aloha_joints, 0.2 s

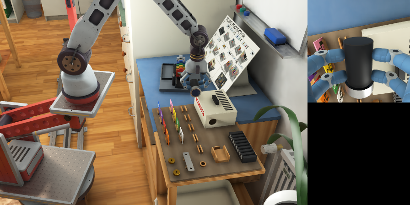R joints -8 29 109 0 41 -2, 800 76 135, 1 0 -100, 98 18 1, 35, tips 18 -26 130, 18 25 130, -18 25 130, -18 -25 130. Torso joints 412. Base. Camera 821 -1081 924, -14 78 -61, 99 17 -1
[-0.145, 0.514, 1.901, 0.005, 0.719, -0.043, 0.28, 0.018, -0.026, 0.130, 0.018, 0.025, 0.130, -0.018, 0.025, 0.130, -0.018, -0.025, 0.130, 0.412, 0.000, 0.000, 0.000]

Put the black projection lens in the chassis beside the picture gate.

[-0.271, 0.492, 1.942, 0.007, 0.708, 0.109, 0.16, 0.018, -0.020, 0.128, 0.018, 0.017, 0.126, -0.018, 0.016, 0.126, -0.018, -0.016, 0.126, 0.412, 0.000, 0.000, 0.000]
